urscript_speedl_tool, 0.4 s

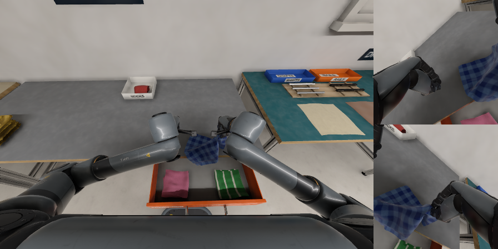R 157 473 314, 1 100 -1, 0 1 100, 0, tips 16 38 123, 24 51 125, 6 51 124, -13 48 121. L -52 475 318, -1 100 0, 1 0 -100, 0, tips 16 -42 123, 24 -53 125, 6 -50 124, -13 -51 121. Base. Head 0 52. Camera 1420, 0 79 62, 100 0 0

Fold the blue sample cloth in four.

speedl(in_tool([0.002, 0.001, 0.001, 0.00, 0.00, 0.00]), a=5) # right
rq_move(255) # right
set_thumb([0.000, 0.000, 0.000]) # right
set_index([0.000, 0.000, 0.000]) # right
set_middle([0.000, 0.000, 0.000]) # right
set_ring([0.000, 0.000, 0.000]) # right
speedl(in_tool([0.000, 0.000, 0.000, 0.00, 0.00, 0.00]), a=5) # left
rq_move(255) # left
set_thumb([0.000, 0.000, 0.000]) # left
set_index([0.000, 0.000, 0.000]) # left
set_middle([0.000, 0.000, 0.000]) # left
set_ring([0.000, 0.000, 0.000]) # left
set_base([0.000, 0.000, 0.000])
set_head([0.00, 0.00])
